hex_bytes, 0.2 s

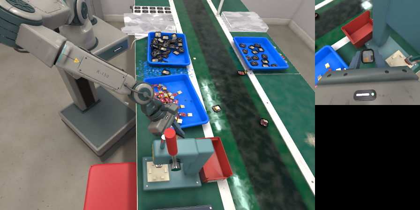R 113 583 302, 62 72 -31, -46 2 -89, 36. Camera 696, 5 79 61, 100 -6 0

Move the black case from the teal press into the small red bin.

9636E98FA6BF7D394ABD6
